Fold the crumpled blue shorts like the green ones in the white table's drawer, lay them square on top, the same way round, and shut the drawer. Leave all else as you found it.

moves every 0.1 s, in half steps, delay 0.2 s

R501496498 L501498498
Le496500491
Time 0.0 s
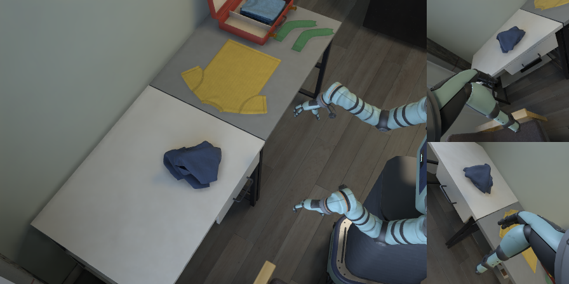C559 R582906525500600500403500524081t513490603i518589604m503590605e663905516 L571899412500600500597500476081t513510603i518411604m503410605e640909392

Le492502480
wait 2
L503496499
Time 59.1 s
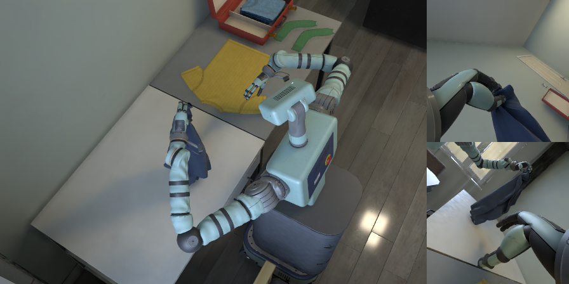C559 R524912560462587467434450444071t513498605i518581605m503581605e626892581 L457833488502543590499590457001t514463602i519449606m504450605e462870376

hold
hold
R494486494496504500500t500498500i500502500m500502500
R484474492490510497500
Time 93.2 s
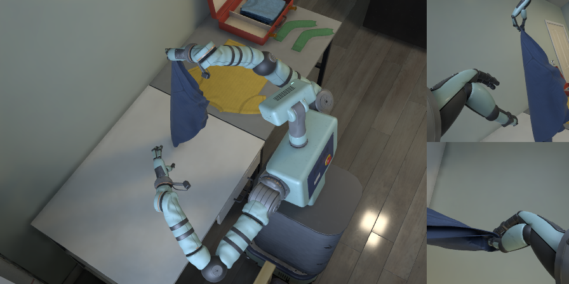C559 R450797525482563576402486488000t516533604i518545606m503540602e532815524 L438860453514558580554564445071t513502605i518419605m503419605e483886355

hold
hold
hold
hold
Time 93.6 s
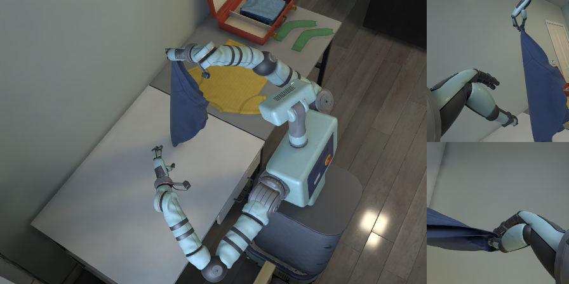C559 R450797525482563576402486488000t516533604i518545606m503540602e532815524 L438860453514558580554564445071t513502605i518419605m503419605e483886355

hold
hold
hold
hold
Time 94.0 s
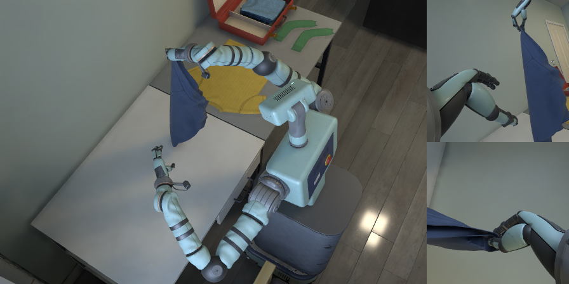C559 R450797525482563576402486488000t516533604i518545606m503540602e532815524 L438860453514558580554564445071t513502605i518419605m503419605e483886355

hold
hold
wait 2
R507488499e502494492 L504488500
R511472497502500501500e507478488 L507472499e496492507
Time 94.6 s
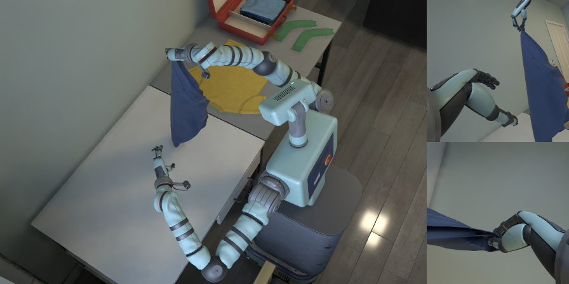C559 R450797525482563576402486488000t516533604i518545606m503540602e532815524 L438860453514558580554564445071t513502605i518419605m503419605e483886355

R514454496e510462481 L508456498e494486511
R513446498e510456469 L508448498e493474512
R507448499e507458465 L507448499e494466511
R504454502e505460469 L504452502e497464510
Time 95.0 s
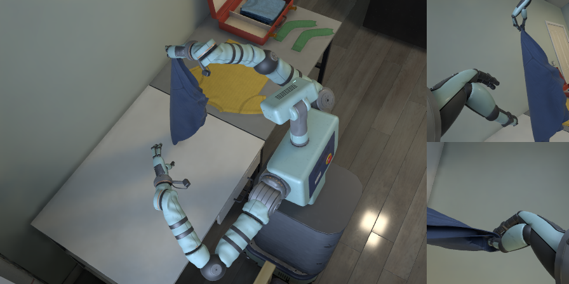C559 R451792524482562576402486488000t516533604i518545606m503540602e534810522 L438855453514558580554564445071t513502605i518419605m503419605e482884356

R500458504e505460473 L499456502e498466508
R500460504e503462472 L499460502e501466507
R500466504e503466486 L501466503e501470507
R501482503500500500500e500474504 L501480503e502482508
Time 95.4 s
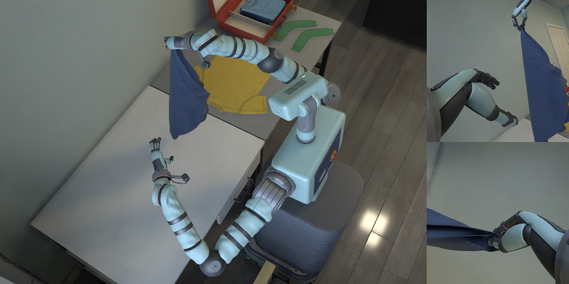C559 R451780524482562576402486488000t516533604i518545606m503540602e536798514 L438843453514558580554564445071t513502605i518419605m503419605e482874358

R503496504 L501494503e502496505
Le498502504
hold
hold
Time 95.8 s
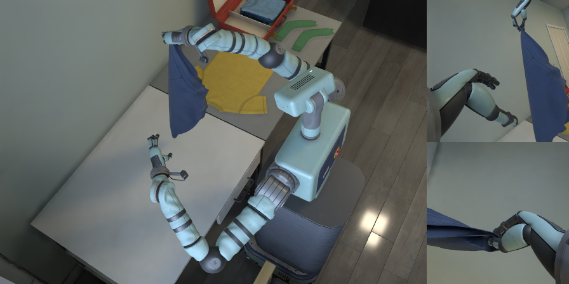C559 R450777525482562576402486488000t516533604i518545606m503540602e536795516 L438840453514558580554564444071t513502605i518419605m503419605e482872359

hold
hold
hold
hold
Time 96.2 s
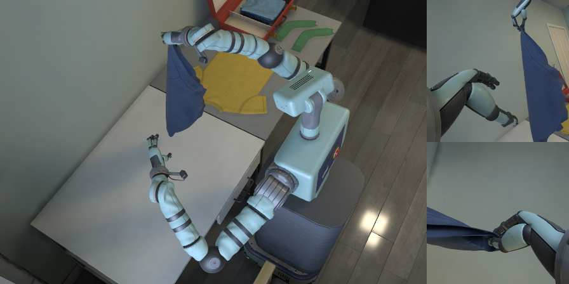C559 R450777525482562576402486488000t516533604i518545606m503540602e536795516 L438840453514558580554563444071t513502605i518419605m503419605e482871359

hold
hold
hold
hold
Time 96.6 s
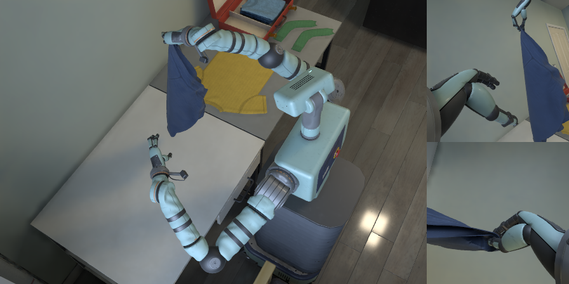C559 R450777525482562576402486488000t516533604i518545606m503540602e536795516 L438840453514558580554563444071t513502605i518419605m503419605e482871359

hold
hold
hold
hold
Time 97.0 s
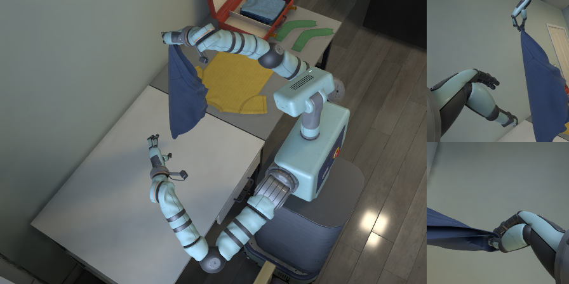C559 R450777525482562576402486488000t516533604i518545606m503540602e536795515 L438840453514558580554564444071t513502605i518419605m503419605e482871359

hold
hold
hold
hold
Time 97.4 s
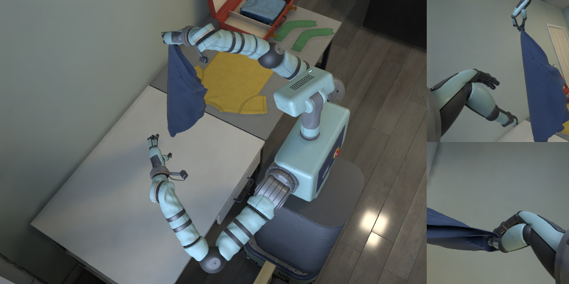C559 R450777525482562576402486488000t516533604i518545606m503540602e536795515 L438840453514558580554564444071t513502605i518419605m503419605e482871359

hold
hold
hold
hold
